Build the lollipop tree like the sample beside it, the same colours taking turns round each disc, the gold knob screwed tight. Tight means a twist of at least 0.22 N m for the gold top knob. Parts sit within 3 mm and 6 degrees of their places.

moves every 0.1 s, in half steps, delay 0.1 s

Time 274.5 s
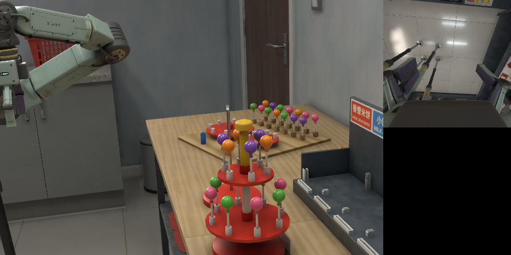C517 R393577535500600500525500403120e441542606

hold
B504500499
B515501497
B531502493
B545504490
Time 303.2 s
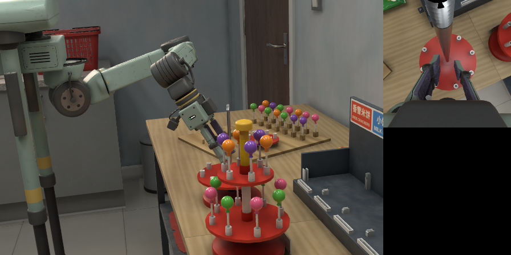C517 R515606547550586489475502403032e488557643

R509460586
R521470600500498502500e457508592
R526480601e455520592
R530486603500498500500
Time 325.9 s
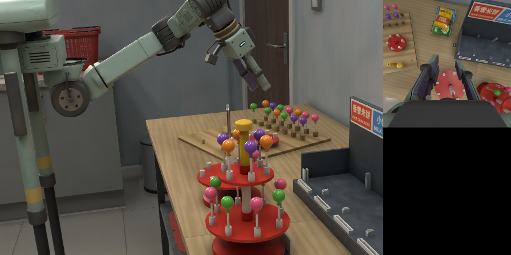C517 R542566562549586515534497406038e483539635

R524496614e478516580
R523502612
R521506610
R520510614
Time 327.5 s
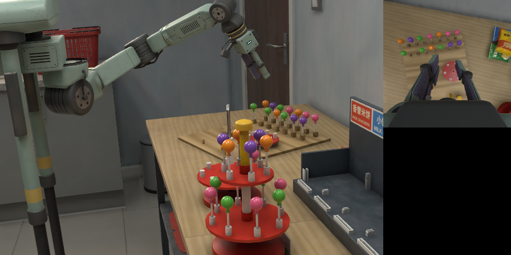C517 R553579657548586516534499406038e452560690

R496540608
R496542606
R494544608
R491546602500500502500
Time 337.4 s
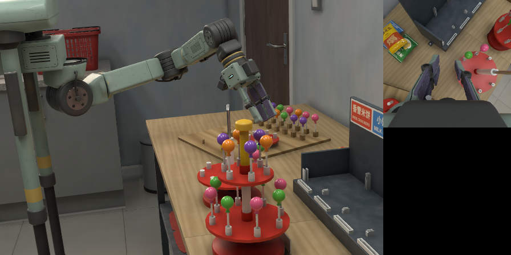C517 R544589569540584463434499425034e479568666

R533490608502464500500
R533492608502464500500
R533494610500464502500
R533498608500464502500
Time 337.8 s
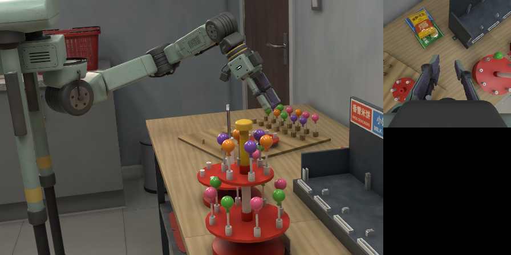C517 R550587591548584476455499410034e471566676

R533500608502466502500
R531502609502466502500e477500522
R531502607500464502500
R533506608500464502500
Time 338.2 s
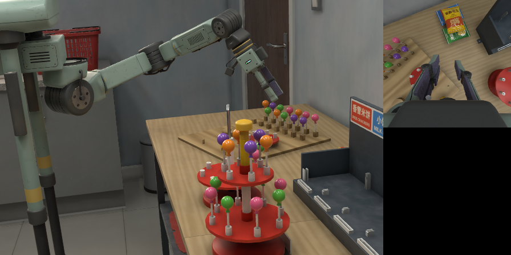C517 R557587614551585488479499402034e465565682

R533508608502464502500
R531510607502466502500
R531514607502466500500
R530518605500466500500
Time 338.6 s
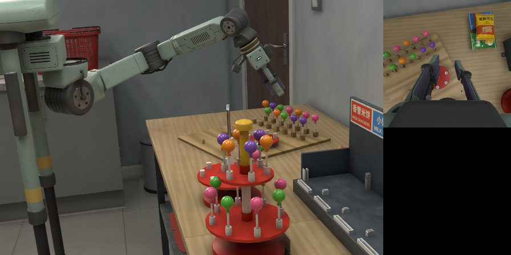C517 R564588637551586502505499400034e462564684

R531526607500464502500
R528532601500466502500e500514502
R524546587502472500500
R518560564502480500500
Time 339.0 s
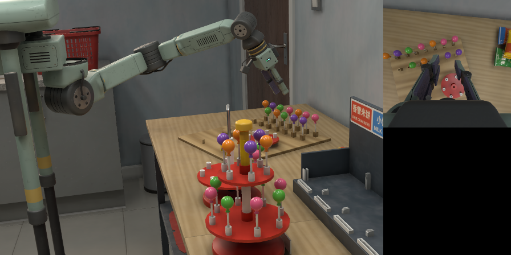C517 R570594660548587514530499405034e461565685

R512562539500488500500
R504552514500494500500
R500534502
R500516498
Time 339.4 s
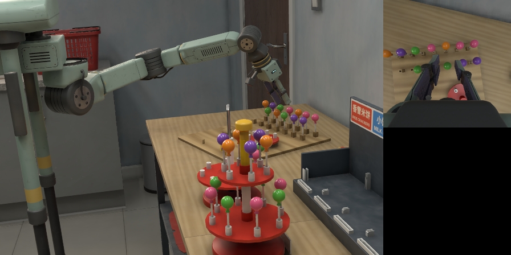C517 R573606669546587519540500408034e461571686

hold
hold
hold
R502506498500506500500
R502512498500510500500
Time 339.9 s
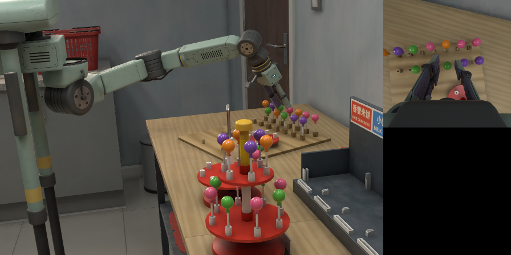C517 R573608669546587520540500408034e461572687

R502516500500512500500
R502516498500512500500
R500524498500510500500
R500532500500506500500
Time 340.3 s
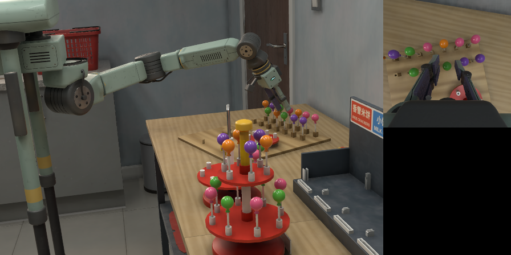C517 R573610669547587516532500405034e460574688

R500534500
R500530500
R500520500
hold
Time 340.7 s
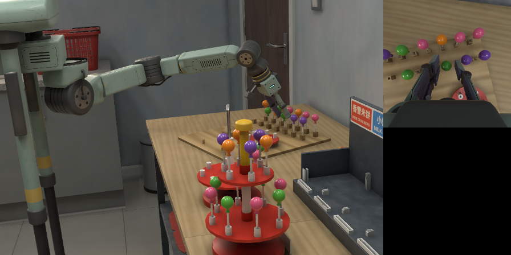C517 R573617668548587515530500405034e459577688

hold
hold
R500498500500500500484
hold
hold
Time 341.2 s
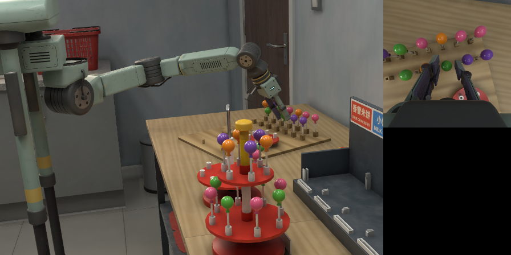C517 R573618668548587515530500405034e459578688

hold
hold
hold
R500500500500500500495
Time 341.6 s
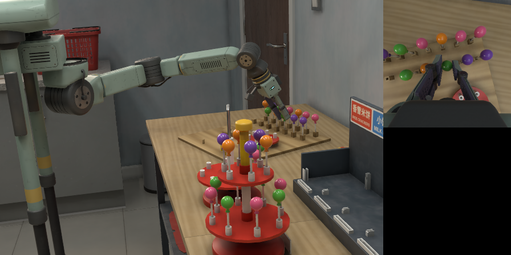C517 R573618668548587515530500405022e459577688

hold
R500490500
R500470500
R499446492e503482495
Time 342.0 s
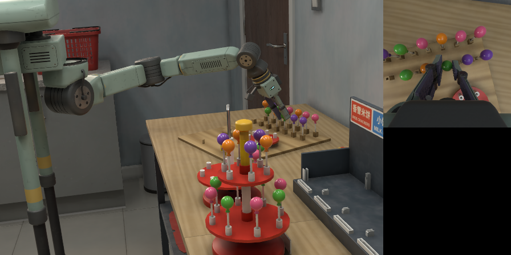C517 R573617668548587515530500405022e459577688

R499430480500502500500
R498424458500504500500
R494426432500508500500
R491434412500510500500
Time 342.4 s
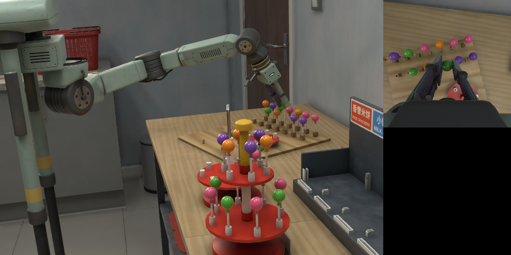C517 R573604664548587514528500404022e461571687

R487440405500510500500
R485446399500510502500
R481452402500510500500
R478456398500512500500
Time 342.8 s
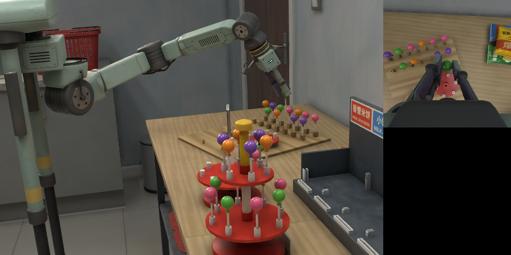C517 R570591645549587511522500402022e465563681

R476458396500512500500e525478468
R474460395500512500500
R474464395498512500500
R470466395498512500500
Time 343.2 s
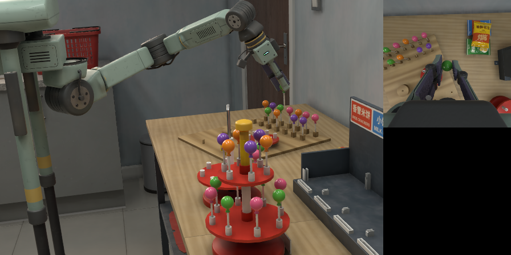C517 R565582623550586507513500401022e470558675

R468468398500512502500
R466470398500512502500
R464472394500512500500
R462476397500510500500e525484452
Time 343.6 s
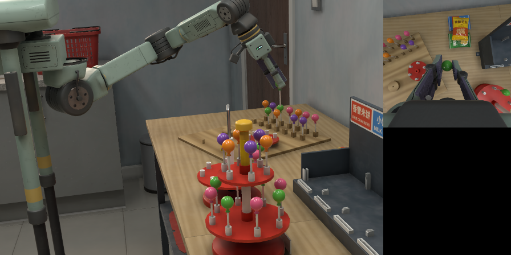C517 R558575601550587503505500400022e475552666

R460478395500512500500
R458482395498512500500
R454484398498512500500
R452488398500512500500
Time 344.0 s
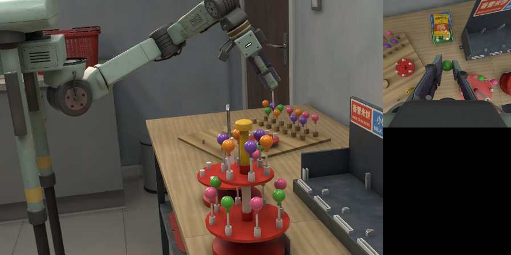C517 R550570579550587499497500400022e480548655

R450494398500512500500
R450498400500512500500
R446504399500512500500
R444512401500512500500e517500439
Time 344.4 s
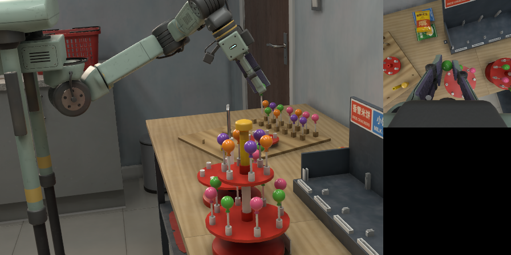C517 R539569558550587494488500401022e483544643

R443522408498512500500
R444536413498512500500
R447552419500510500500
R455572434500508500500
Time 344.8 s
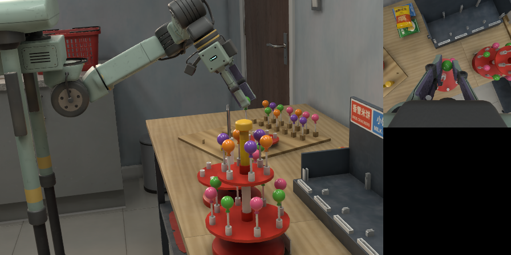C517 R528573538549587490480500402022e486544630

R469586456498506500500
R483582478498504500500
R493564493
R498538498
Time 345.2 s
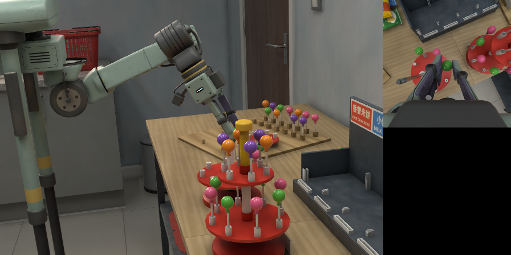C517 R521589527549586488476500403022e489549624

R500514502
hold
hold
R500500500
